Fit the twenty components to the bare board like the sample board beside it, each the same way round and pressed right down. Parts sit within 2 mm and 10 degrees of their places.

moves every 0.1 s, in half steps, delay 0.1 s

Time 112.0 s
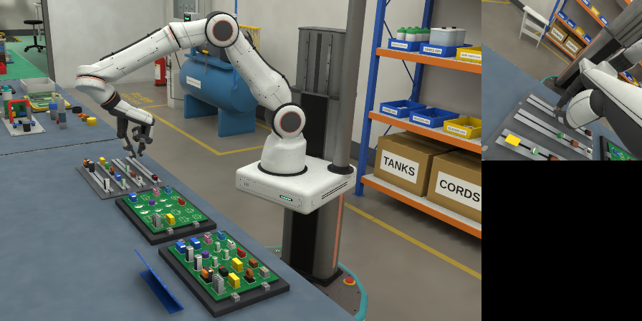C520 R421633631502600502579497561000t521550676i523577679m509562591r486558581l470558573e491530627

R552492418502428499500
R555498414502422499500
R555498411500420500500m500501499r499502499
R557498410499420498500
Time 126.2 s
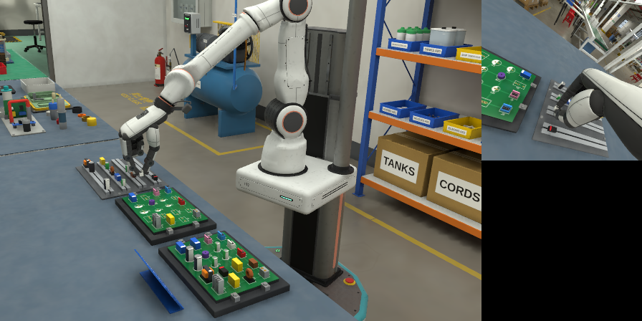C520 R430635595499600499406499465000t521553676i523580678m509562592r486558582l470558574e541514640

R508494493500518500500m500501497r499502498l500501498
R508494493500518500500
R508492493502520499500
R506492494502520499500
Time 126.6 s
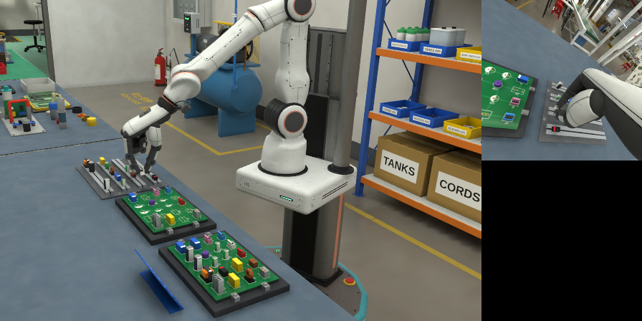C520 R431634593499600499402499478000t521553676i523580678m510563589r486560580l469559572e543514641

R506494494501518502500
R508496491501526502500
R514498488500536500500
R514498485500540500500
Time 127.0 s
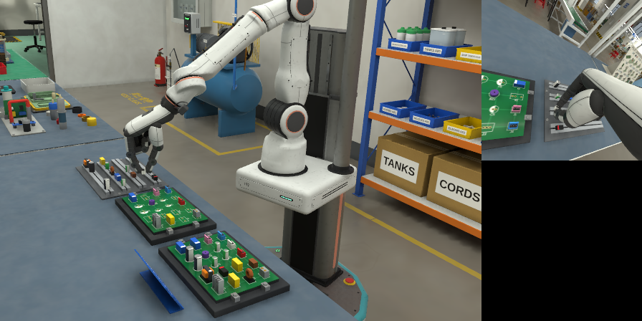C520 R433633591498600500400498498000t521553676i523580678m510563589r486560580l469559572e543514642

R514500485502542499500
R517500481502550499500
R523500475502566499500
R527502471502578499500
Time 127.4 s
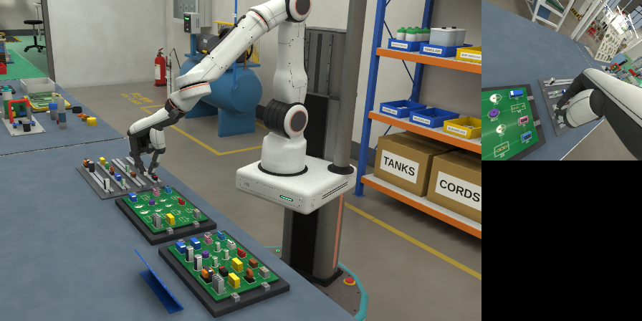C520 R437632588497600501407497537000t521553676i523580678m510563589r486560580l469559572e538514637

R530502467502584499500
R531502466501588497500
R532504468500588496500
R532504468500586496500
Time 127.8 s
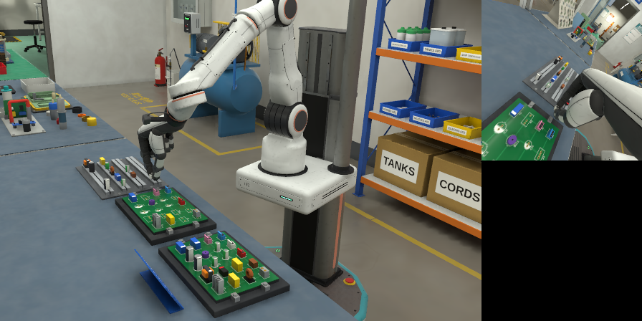C520 R443632581497600503448496586000t521553676i523580678m510563589r486560580l469559572e525517622

R532502468500588496500
R531502469500588496500
R531502469500588496500
R531502469498586497500
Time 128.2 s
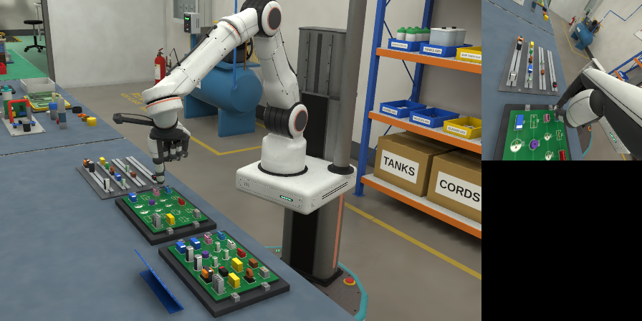C520 R450632574498600505512495599000t521553676i523580678m510563589r486560580l469559572e513525608

R531502469498588497500
R530502472496588498500
R528504473496584498500
R525506475496574498500
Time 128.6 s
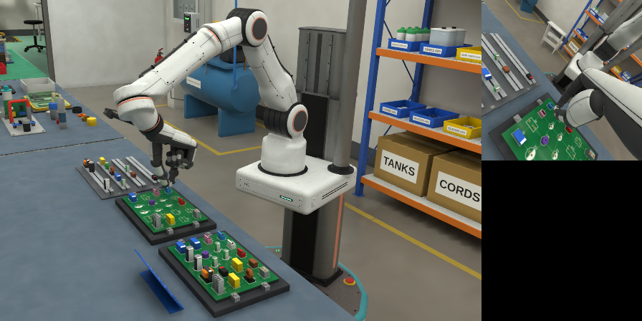C520 R456632568500600505569496572000t521553676i523580678m510563589r486560580l469559572e505530605

R520512479496558498500
R514514488495538498500
R508514493495520498500
R503510498
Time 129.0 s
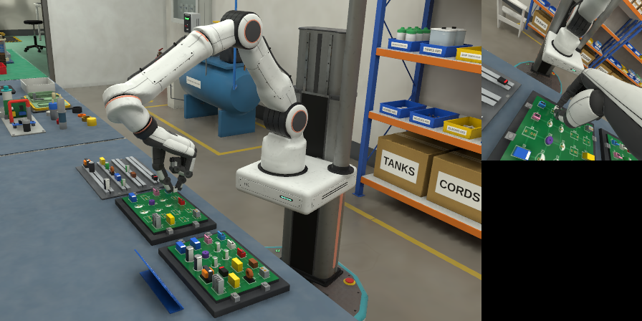C520 R459635565501600505588497547000t521553676i523580678m510563589r486560580l469559572e502531605

R500506500
R501502502497500499500
R501500502
hold
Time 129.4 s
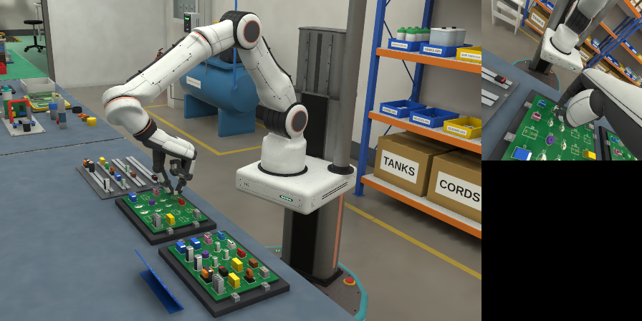C520 R459636565502600504589497546000t521553676i523580678m510563589r486560580l469559572e502531605

hold
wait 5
R503498501
hold
hold
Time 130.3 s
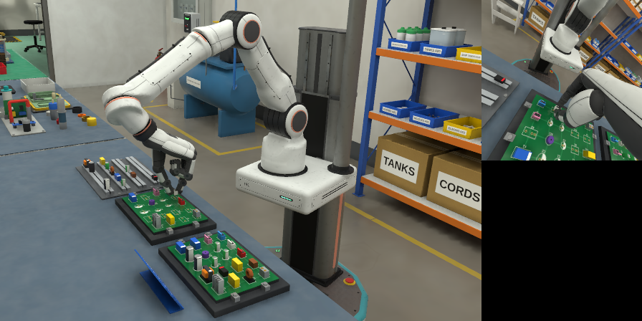C520 R460636564502600503588497546000t521553676i523580678m510563589r486560580l469559572e502531605

Rt503517495m500501500r500501499
hold
R501502502500502500500
R501506502502504499500
R501508502
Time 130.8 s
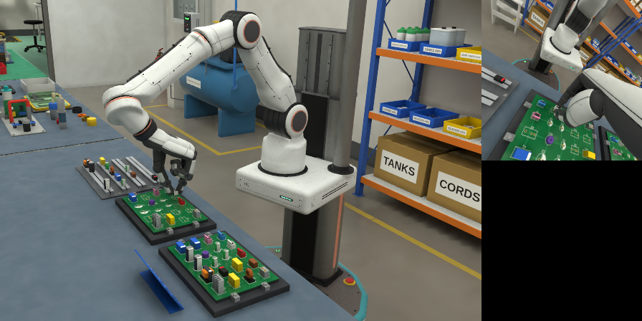C520 R460637564502600504589496546000t522553677i523580678m510564589r486561579l469559572e501531605

R500508500
hold
R501502502
hold
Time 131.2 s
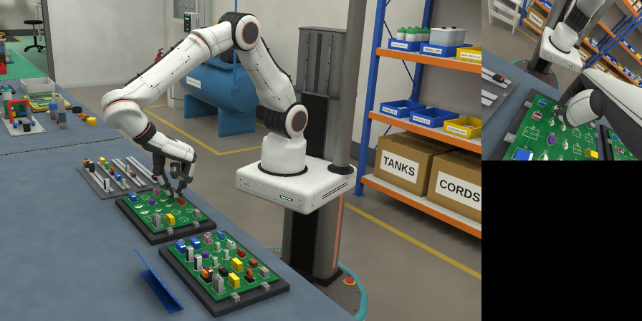C520 R460638564503600504589496545000t522553677i523580678m510564589r486561579l469559572e501532605

hold
hold
R499504503
R499506503
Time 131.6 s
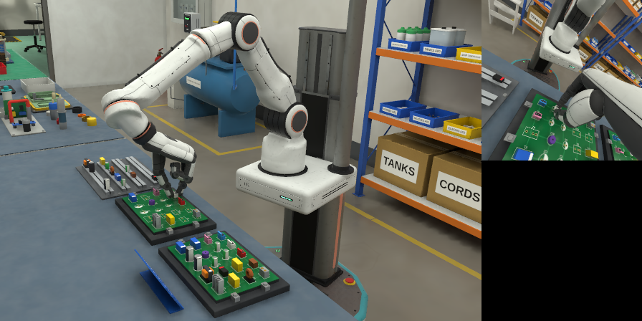C520 R459639564503600504589496545000t522553677i523580678m510564589r486561579l469559572e501532605

R499508503
R500508500
hold
hold
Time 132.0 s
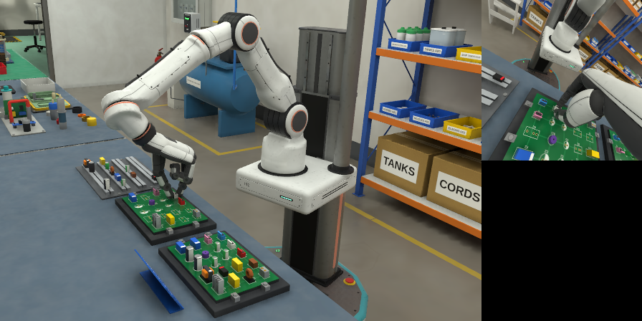C520 R459639564502600504589496545000t522553676i523580678m510564589r486561579l469559572e500532604

hold
R499502503t501508497i501491497
R500498504t500501500i500499500
Rt500499500i500501500
R499496503t501499500i500502500
R497488499t501498500i500502500
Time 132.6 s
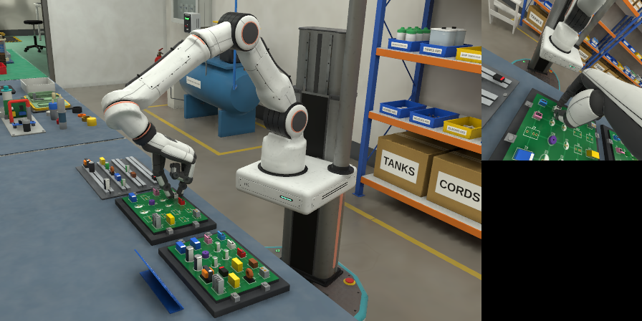C520 R459639565503600504589496545001t521551677i523582679m510564589r486561579l469559572e500532605

R496482498t501498500i500502500
R497486499t500497500i499504500
Ri499503500m500500503r500499502l500499502
R501498502t500498500m500497506r500499505l500498505
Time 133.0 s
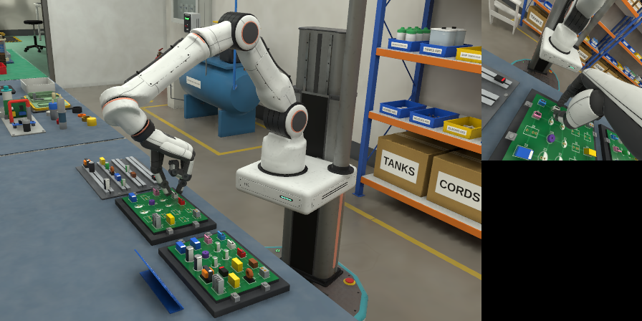C520 R459637564503600504589496545005t522548677i523585679m510564589r486561579l469559572e501532605

Rm500496508r500498505l500498504
Rt500504500i500495500m499499514r500497512l501497511
Rt500506500i501493500m499501511r500498510
Ri501493500
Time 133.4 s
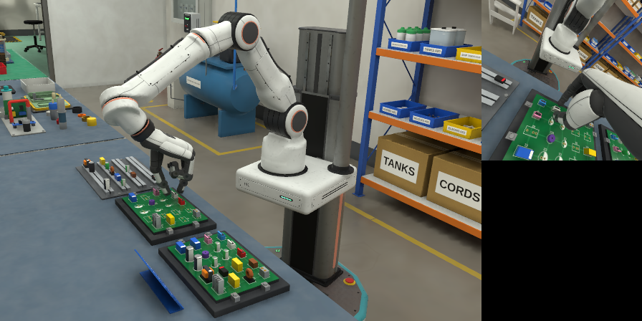C520 R459636564502600504589496545002t522549677i522584679m509561602r486557589l469556581e501532605

Rt500505500i501493500
Rt500505500i501493500
Rl501500500
Rt500502499i501494498
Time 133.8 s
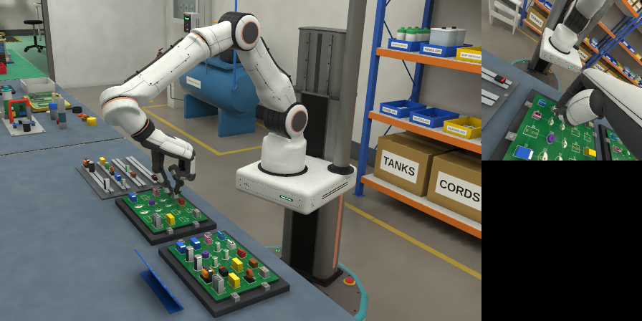C520 R459636564503600504589496545000t522555677i523577679m509562606r486557594l469555585e501532605

Rt500506497i501492497m500500497r500500498l501501498
Ri500495498m500500496r500500496l501501497
Rt500511497i500495498m500500495r500500496l501500496
Rm500500496r500501496l500500497
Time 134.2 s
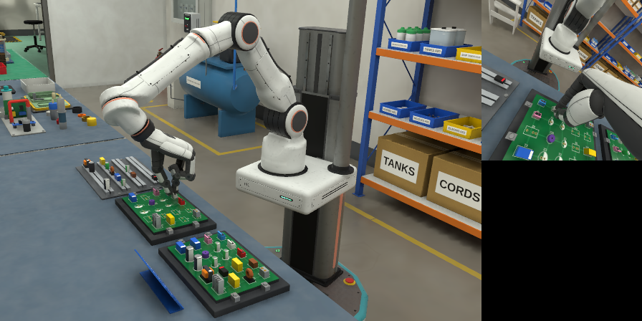C520 R459637564503600504589496545000t522554676i524570677m509562602r486557591l470556583e501532605

Rt501511498l500501498
hold
Rt501509498i501497499m500500499l500500499
hold
